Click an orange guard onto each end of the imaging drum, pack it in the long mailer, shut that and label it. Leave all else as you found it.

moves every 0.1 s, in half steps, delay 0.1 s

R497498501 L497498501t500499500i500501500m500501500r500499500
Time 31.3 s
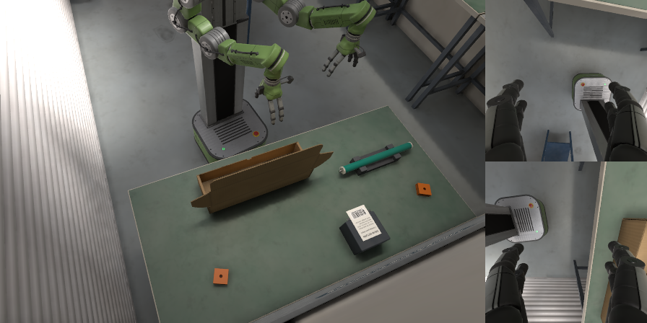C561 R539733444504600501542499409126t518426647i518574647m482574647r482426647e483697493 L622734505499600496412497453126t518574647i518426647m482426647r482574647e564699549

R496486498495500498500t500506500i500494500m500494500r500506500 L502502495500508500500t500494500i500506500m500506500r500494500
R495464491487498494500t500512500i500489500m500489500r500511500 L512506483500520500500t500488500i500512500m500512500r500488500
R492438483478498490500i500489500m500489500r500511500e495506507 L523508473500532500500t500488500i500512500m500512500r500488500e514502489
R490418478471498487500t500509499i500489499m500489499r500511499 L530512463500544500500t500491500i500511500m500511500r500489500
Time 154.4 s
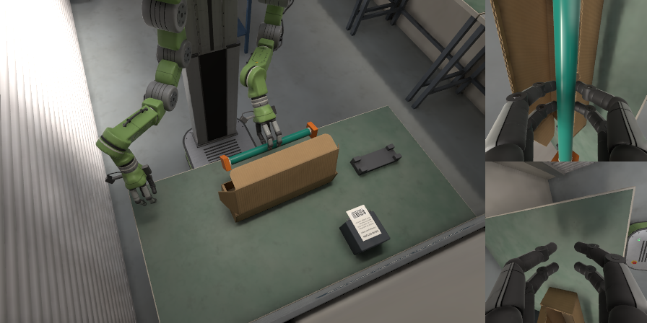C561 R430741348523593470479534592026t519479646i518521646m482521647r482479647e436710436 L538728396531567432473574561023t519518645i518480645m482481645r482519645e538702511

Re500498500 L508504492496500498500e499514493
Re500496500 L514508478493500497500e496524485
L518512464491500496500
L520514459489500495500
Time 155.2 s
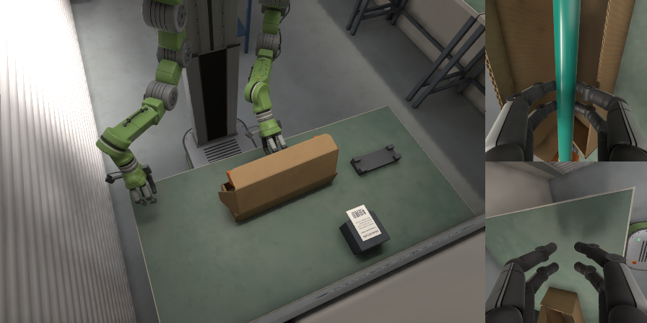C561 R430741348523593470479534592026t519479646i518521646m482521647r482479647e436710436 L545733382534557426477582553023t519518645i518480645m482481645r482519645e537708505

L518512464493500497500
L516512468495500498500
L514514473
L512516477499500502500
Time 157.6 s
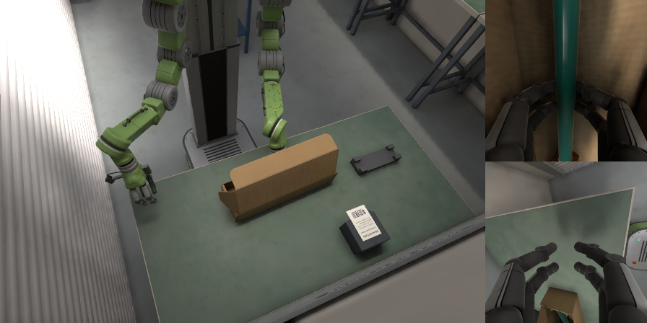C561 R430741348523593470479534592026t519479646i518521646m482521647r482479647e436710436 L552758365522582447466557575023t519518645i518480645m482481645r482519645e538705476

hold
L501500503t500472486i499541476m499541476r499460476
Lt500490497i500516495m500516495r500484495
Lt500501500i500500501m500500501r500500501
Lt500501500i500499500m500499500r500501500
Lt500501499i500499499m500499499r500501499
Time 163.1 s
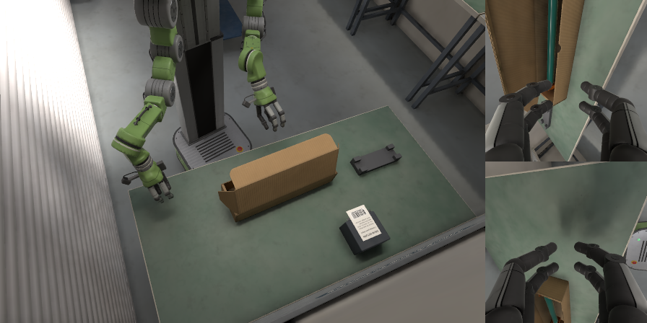C561 R443741351528593475464535587026t519479646i518521646m482521647r482479647e434710439 L541728418540572443460570560045t518530647i518470647m482470647r482530646e521705528

hold
R506498501501502498500 L509500500499500502500t500499500i500501500m500501500
R520488504500508489500 L526496501495498511500t500495500i500506500m500506500r500496501e500510500
R536476507502514477500 L548492499488496521500e499514502
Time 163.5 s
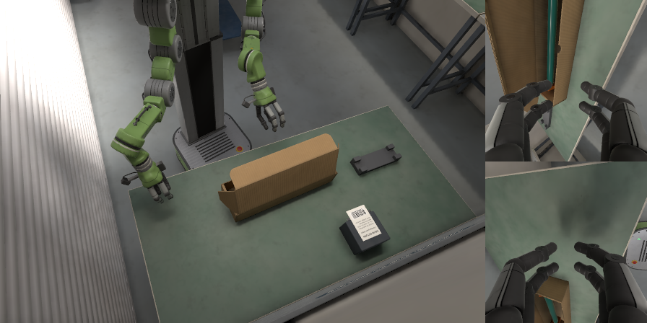C561 R443741351528593475464534587026t519479646i518521646m482521647r482479647e434710439 L542728417539572443460569560044t518530647i518470647m482470647r482530646e521705527

R555466509504522462500 L575488494483494534500t500495500i500506500m500506500r500495500e502508496
R571460507503528453500 L597488488480494541500t500495500i500506500m500505500r500494500e505502485
R578458506505530450500 L609488487476494544500t500496499i500507498m500507498r500493498
R580458507505530450500 L610488489476492544500t500483494i500525491m500525491r500475491
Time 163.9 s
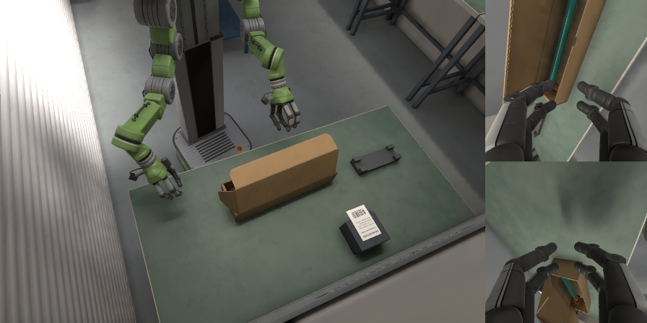C561 R455735352546584471488539591026t519479646i518521646m482521647r482479647e434709442 L556726415525572435442564550032t518524647i518476647m482477647r482525647e522707526

R580456507503530449500 L608486488475492546500t500497499i500504499m500504499r500496499
R579458509503528449500 L608486488475492546500t500502502i500495502m500495502r500503502
R574462506504526451500 L607486490476492544500t500508503i500488504
R568470504503524458500 L603486489476492544500
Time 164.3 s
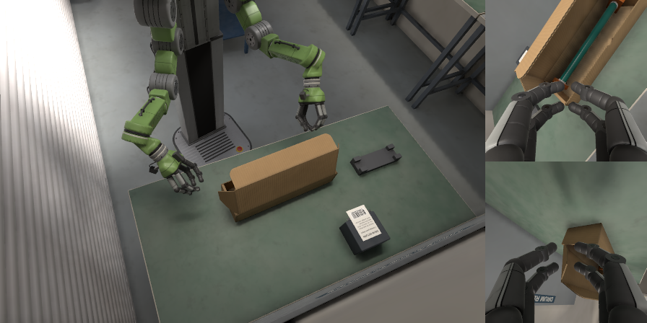C561 R473725353567564461522533592026t519479646i518521646m482521647r482479647e436712450 L580724412505565424420548536015t518517645i518486644m482487644r482515645e530706517

R556488496501516472500 L593490487480492541500
R543502491500508485500 L582492483482494536500r500501500
R523506493 L552502477488496523500
L524508471493496512500
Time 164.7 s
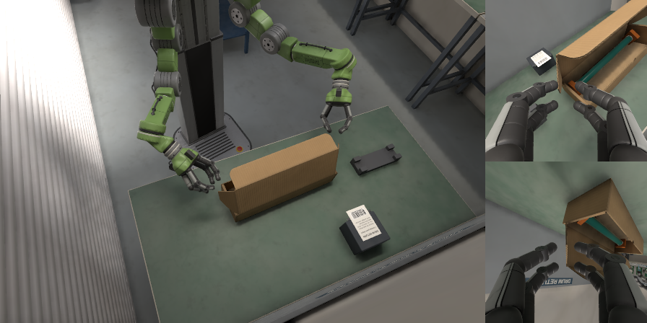C561 R486722352574549453540524588026t519479646i518521646m482521647r482479647e439715454 L600721409491551415407526526026t518521646i518480646m482479647r482521647e546703509

L502506481
L495500496
hold
R499498502
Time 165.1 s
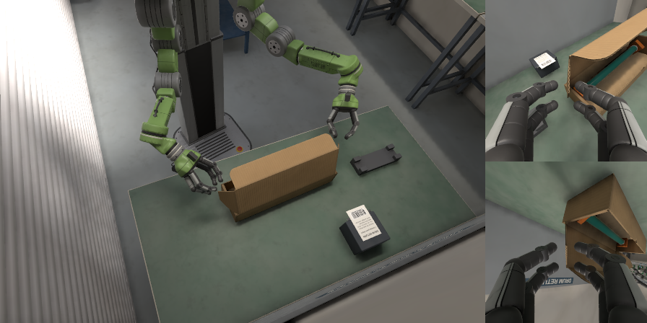C561 R487722351574549453540524588026t519479646i518521646m482521647r482479647e439715454 L603722405489548413405522524026t518521646i518479646m482479647r482521647e549702506

R505502498 L499502497
R521514487500502500500 L495514476
R536524477 L492526455
R542526475 L491528450
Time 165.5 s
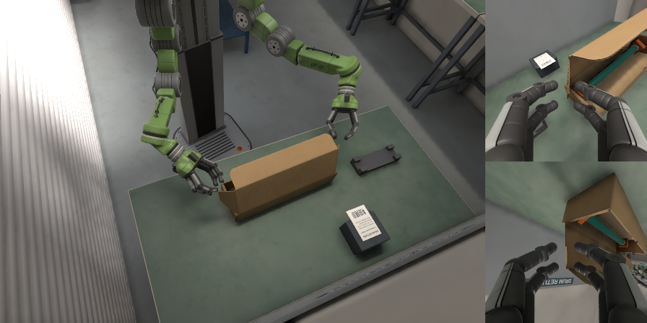C561 R489723350574549453541524588026t519479646i518521646m482521647r482479647e439715453 L603723403489548413405522523026t518521646i518479646m482479647r482521647e550702505

R536524479 L494522460
R524516484 L493514471
R517510492t500502500i500497500m500497500r500503500 L495508482t500498500i500502500m500503500r500497500
Rt500504500i500495500m500495500r500505500 L497504492t500496500i500504500m500505500r500495500
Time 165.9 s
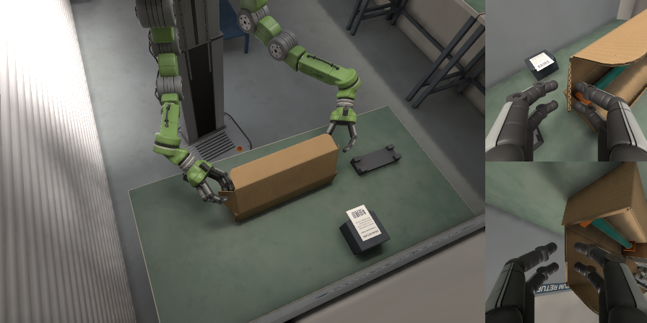C561 R497729345574549453541523588026t519479646i518521646m482521647r482479647e441716450 L602729393489548413405522524026t518521646i518479646m482479647r482521647e552703500

R501500503m500495500 Lt500496500m500505500r500495500
Rt500504500i500495500m500494500r500505500 Lt500496500i500504500m500505500r500495500
Rt500504500i500495500m500494500r500505500 Lt500496500i500504500m500505500r500495500
Rt500504500i500495500m500494500r500505500 L499498502t500496500i500504500m500505500r500495500
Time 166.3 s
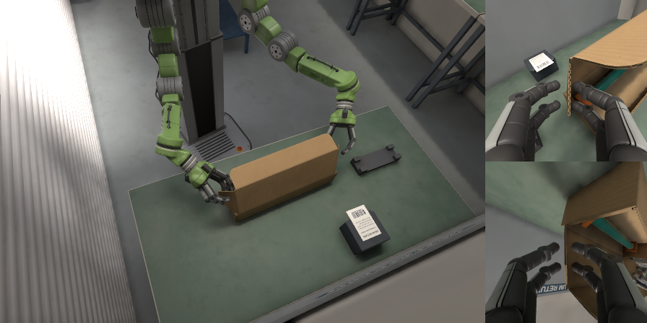C561 R498729345573549453541524588017t519483646i518516647m482516647r482484647e442716449 L602730392489548413405522524018t518517646i518483646m482484647r482516647e552703499

Rt500504500i500495500m500494500r500505500 Lt500496500i500504500m500506500r500495500
Rt500504500i500495500m500494500r500505500 Lt500496500i500504500m500506500r500494500
Rt500504501i500495500m500494500r500505500 Lt500496501i500504501m500506500r500494500
Rt500504501i500495500m500495500r500505500 Lt500496500i500504500m500506499r500494499
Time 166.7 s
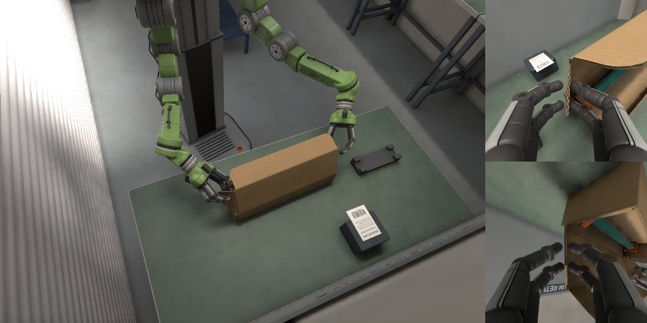C561 R498729344573549453541524588007t519488646i518510647m482509647r482490647e442716449 L602730392490548413405522523009t518512646i518488646m482490647r482511647e552703499

Rt500505500i500495500m500499499r500501500 Lt501500500i500505500m500501499r500499499
Ri500499500 Li500506499m500501499
Rt500506497i500492496m500490495r500510495 Lt500497499i500503499m500505498r500495498
Rt500510495i500485492m500482492r500517492 Lt500491497i500509496m500513495r500487495
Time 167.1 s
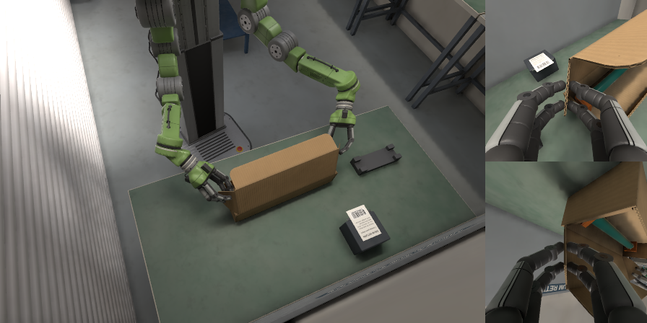C561 R498729344573549453541524588000t519491647i518507647m482508647r482491647e442716449 L602730392490548413405522523002t519511647i518493647m482491647r482509647e552703499

Rt500513493i500479489m500477489r500522489 Lt500486494i500515492m500520491r500480491
Lt500485493i500518490m500522489r500479489
R499496502503502499500 L499496502502498501500r500480490
R504492500513516499500i500481490 L499490497509488508500i500517491
R512488499523530502500m500479489r500520490 L496486489517476516500
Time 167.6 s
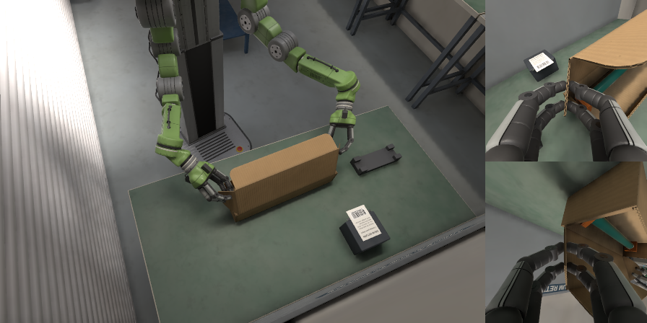C561 R498729344573549453542523588000t519492646i518506646m482506647r482493646e442716449 L602730392490548413405522523000t519508646i518495646m482493647r482507646e552703499

R516488503524544500500 L490486489516462518500i500516491
R517490505521552496500 L484490491512452518500
R517494512514554493500 L478492495506446516500
R517496516508554492500 L477496498500444511500
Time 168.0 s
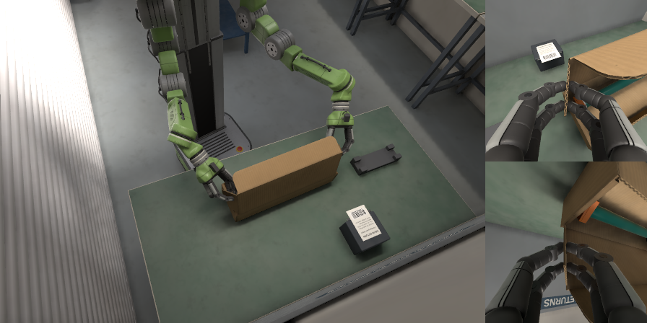C561 R501728344558557442566508574000t519492646i518506646m482506647r482493646e444714452 L600728389505557418400508499000t518508646i518495645m482493647r482507646e547700499

R516500518500552489500 L475500502492448508500
R513502519495546487500 L477502503488454503500
R507508518487532485500 L482508507481468498500
R500514520478518486500 L484514512474482495500
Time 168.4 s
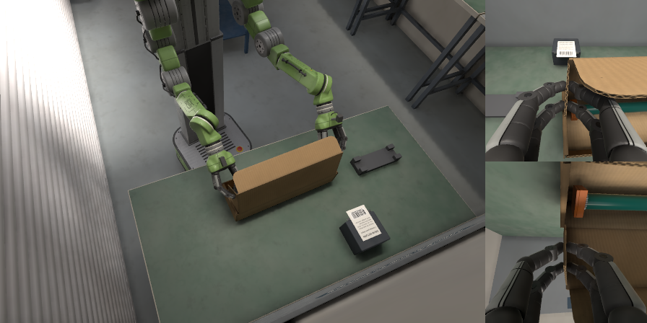C561 R503728347537555425589501545000t519492646i518506646m482506647r482493647e446715460 L596728389532555423408501462000t518508646i518494646m482493647r482506646e536702503

R494522524470508484500 L485522520467492490500
R489526526464504482500 L485526524463498486500
R489528526463500484500 L488530523462500483500
R490530522465500485500 L491530520463500484500
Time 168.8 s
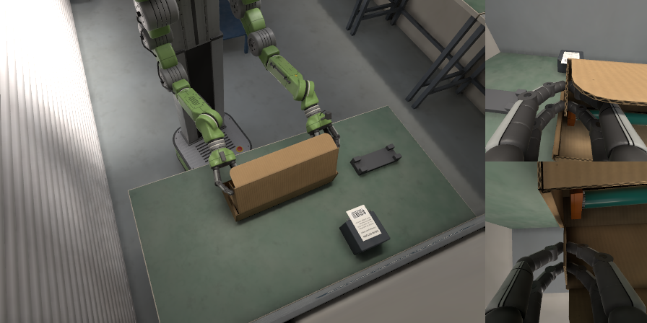C561 R502732351535531412593498536000t519492646i518506646m482506647r482492647e439723473 L593732393542531415411497455000t518507646i518494646m482493647r482506646e529712514

R494528515469500486500 L494528515469500486500
R495526511474498489500 L495524511475498487500
R499516508485498494500 L497512507
L498502504495500498500
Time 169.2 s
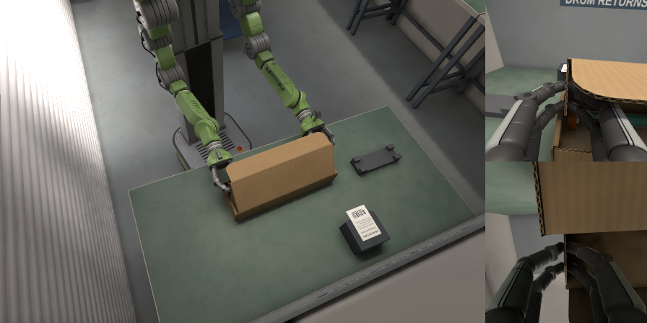C561 R501737354538509408593497538000t519492646i518506646m482505647r482492647e436729478 L592737395545509411411497455000t519507646i518494646m482493647r482506646e527722518

hold
hold
Lt500491496i500513494m500517492r500485493
Lt500497499i500505498m500506498r500495498
Lt500501500i500499500m500499500r500501500
